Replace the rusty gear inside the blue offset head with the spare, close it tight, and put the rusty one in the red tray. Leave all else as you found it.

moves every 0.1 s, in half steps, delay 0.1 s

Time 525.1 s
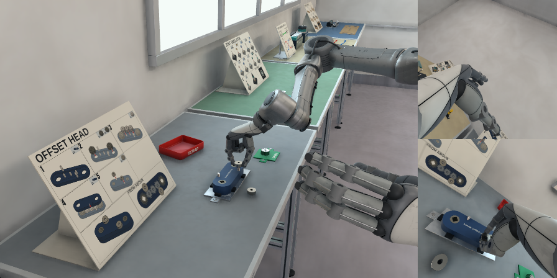C523 R524647549498600501411497546010t515531634i517568635m507547571r489544563e596573609 L542559366438489578573529562104t509510633i525388635m506387635r489387631e640643358

Rt501515496m500501498r500501498
Rt501515496m500501498r500501499
R507498500500502500500t501515496m500501499r500501499
R532496494500510500500t501515496e495496497
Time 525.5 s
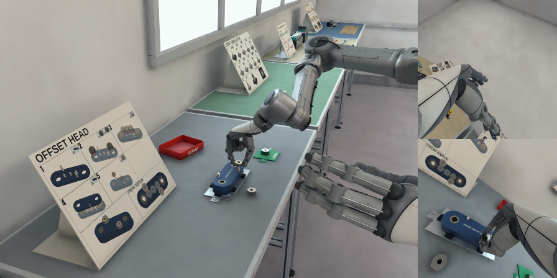C523 R524647549498600501411497546010t515531634i517568635m507548568r489546561e597573609 L542559366438489578573529562104t509510633i525388635m506387635r489387631e640643358

R556498485500520500500t501515496e492504493
R570508481500526500500t502515496e490518489
R570524481500526500500t502515496e488530486
R547542489t502515496e491536488
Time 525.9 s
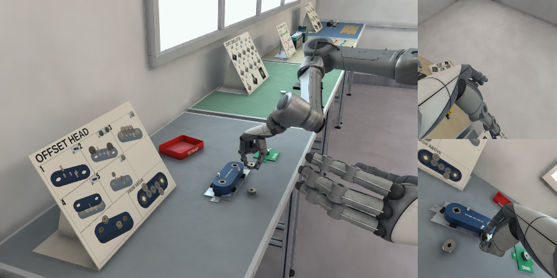C523 R536648545497600501419497559010t515531634i517568635m507548568r489546560e596574608 L542559366438489578573529562104t509510633i525388635m506387635r489387631e640643358

R518554497501504498500t502515496e493536489
R504548500t502515496
R502534501
R503514499
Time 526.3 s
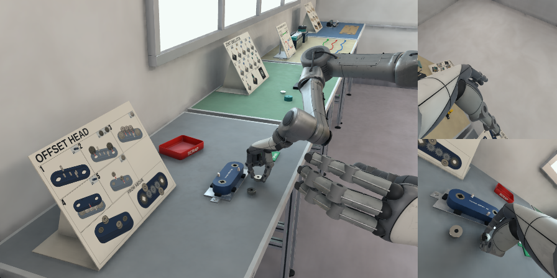C523 R540658545498600502422497562010t515531634i517568635m507548568r489546560e595582606 L542559366438489578573529562104t509510633i525388635m506387635r489387631e640643358

R504502500
hold
hold
R502498501500502500500t501511497i501491497 L500508528494502499500t500498501i500502501m500502500r500502500
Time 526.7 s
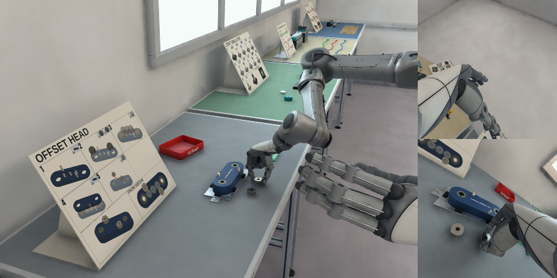C523 R540659544498600502422497562010t515531634i517568635m507548568r489546560e595583606 L542559366438489578573529562104t509510633i525388635m506387635r489387631e640643358

R502498501500504500500t500503499i500497499 L494520557486506496500t501495501i500506501m500506500r500506500
Rt500499500i500501500 L489530580478508494500t501492500i500509500m500509500r500509500
L490536594475508492500t502490500i500508499m500510500r500510500
Rt500499500 L489538603475508492500t502490500m500511500r500510500
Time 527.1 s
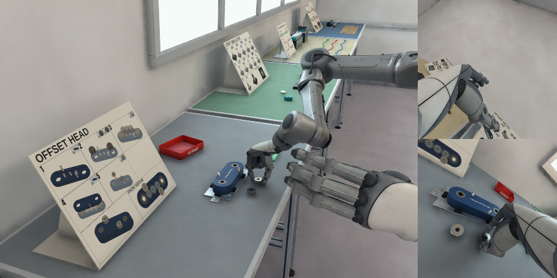C523 R540659544498600502423497563013t515530634i517570635m507548568r489546560e594584606 L540565379441500581576533555091t510503634i525397637m506395635r489394631e640643358

R503494502t500499500i500501500 L488538605472510492500t501494500i500505499m500505500r500505500
R502474501499498502500t499497500i500503500 L485540606470510491500t501495500i500505500m500505500r500505500
R501448503t499494500i500508500m500499504r500499504 L485540606473510491500t501496500i500506500m500504500r500505500
R503428514502498501500t499495500i500507500m500499506r500499506e508446514 L487540607473510491500t500489500i500506501r500504500
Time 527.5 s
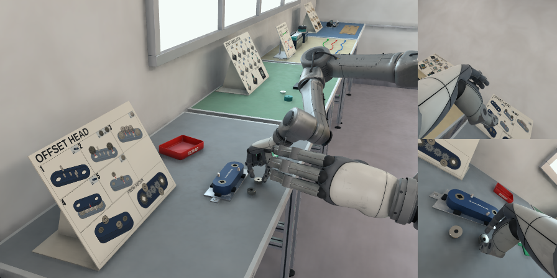C523 R540656544497600502422497563016t515528634i517572635m507548568r489546560e595582606 L537575402447520582582538543075t511494634i525403635m506403635r489402631e639641356

R505420531502496504500m499500507r500499506e521438527 L487540607470510491500t500499500i500502500m500501500r500501500
R504436559506492513500m499500507r500499506e546456547 L486540608470510491500t500501500m500501500r500501500
R506462586514488520500m500500506r500499505e564476560 L487540609471510490500
R508478603516486524500i499500500m500500502r500499504e581488563 L487540609471510490500t500501500
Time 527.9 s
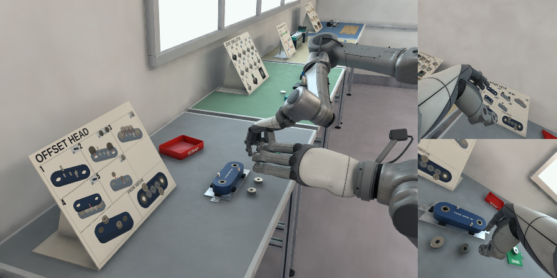C523 R540642554490599505420489559023t514524634i517578635m506547577r489544568e600572613 L533586426455540580587540528069t512491634i525406635m506406635r489405631e628636351

R508484606515484525500m500500502e593494563 L486538608470510491500
R508490606513484524500e597496559 L486540608470508491500e370470514
R508490603513486524500m500500502e598496550 L486540608472508492500e365472533
R506490597513488522500e592498542 L484540607472510492500e364472546
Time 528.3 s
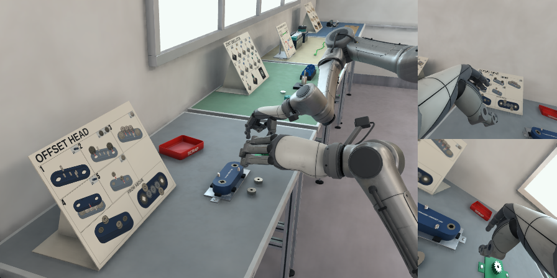C523 R540638577472595514418468547023t514523634i516578635m507547579r489544571e620569626 L530596449464559572591539514070t512492634i525406635m506406635r489406631e605630352

R507492589511488521500e585498533 L484540607470510491500e359476567
R507494577510490518500e572496525 L484538607471508490500e364482586
R507496562508492514500 L486540608471508490500e378488601
R504496535504494509500 L485540610470510491500e390490609
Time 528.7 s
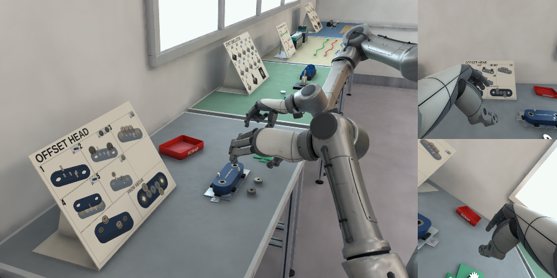C523 R541636596457588520420453536023t514523634i516578635m507547580r489544571e641568634 L526608475474577559594533498070t512492634i525406635m506406635r489406631e570625372

L485540610472510492500e404492615
L484540607472510492500e418492619
R501498498 L484542607472510492500e432490620
L485542610472510492500e442486622
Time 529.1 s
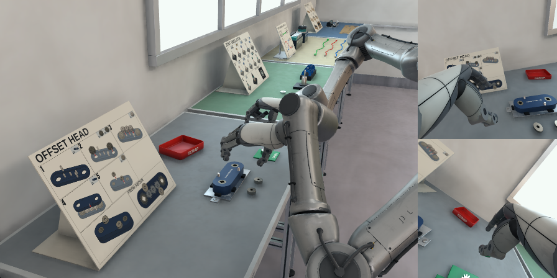C523 R541636598455587520420451535023t514523634i516578635m507547580r489544571e643568634 L523618499483589543595526484070t512492634i525406635m506406635r489406631e553624397

L485540610472510492500e452482621
L486542611472510492500e452458614
L485544610472510492500e450432605
L485548606470510491500e461434607
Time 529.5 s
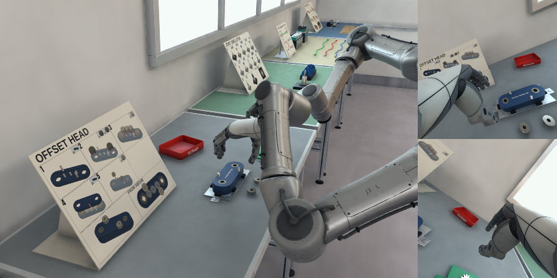C523 R541636598455587520420451535023t514523634i516578635m507547580r489544571e643568634 L520628523492597523595515472070t512492634i525406635m506406635r489406631e542615422

L485554601471510490500e474444608
L487560590476508493500e486456599
L488566574480506495500e501480587
L492566549486506496500e512506561
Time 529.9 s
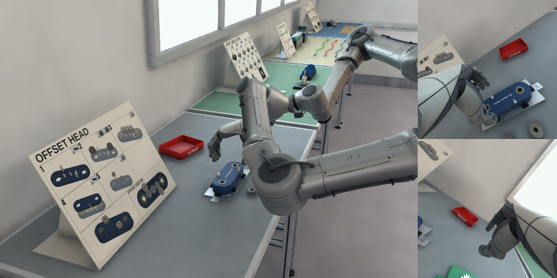C523 R541636598455587520420451535023t514523634i516578635m507547580r489544571e643568634 L517640540498600505594504465070t512492634i525406635m506406635r489406631e539606439

L496562526492504498500
L499552509e507510516
L500540500e500498504
L501520498e497494501
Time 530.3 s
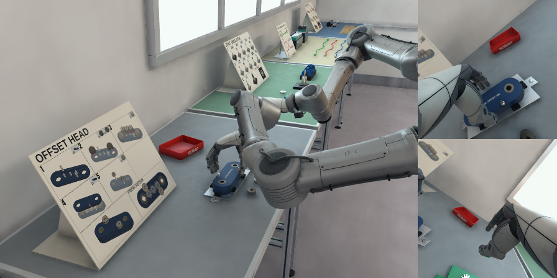C523 R541636598455587519420451535023t514523634i516578635m507547580r489544571e643568634 L517653545500600499593500463070t512492634i525406635m506406635r489406631e541608448

hold
hold
hold
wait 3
R500496496 L502498497
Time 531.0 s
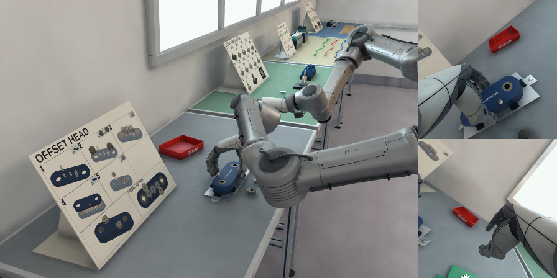C523 R541636598455587519420451535023t514523634i516578635m507547580r489544571e643568634 L517655546500600500593500463070t512492634i525406635m506406635r489406631e540607448

L503496495
hold
R500498496
hold
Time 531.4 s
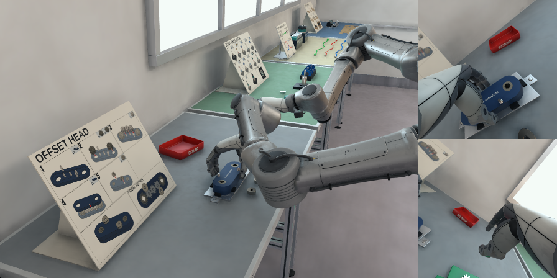C523 R541635598455587519420451535023t514523634i516578635m507547580r489544571e642568634 L517655545500600500593500463070t512492634i525406635m506406635r489406631e540607447

hold
Lt501497500i500504500m500503500r500504500
Lt501495500i500506500m500505500r500505500
Lm500505500r500505500
Lt501495500i500505500m500505500r500505500
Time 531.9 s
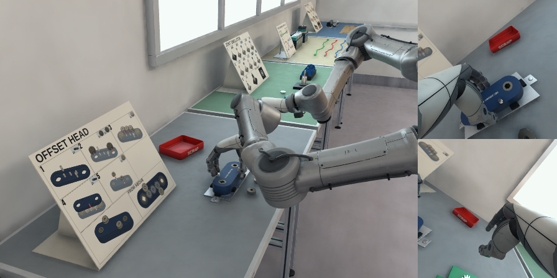C523 R540636598455587519420451535023t514523634i516578635m507547580r489544571e642568634 L517655545500600500593500463064t512490634i525409635m506409635r489409631e540607447

Lt501496500i500505500m500505500r500505500
Lt500501500i500505500m500505500r500505500
Lt500501500i500505500m500505500r500505500
Lt500493500i500503500m500502500r500501500
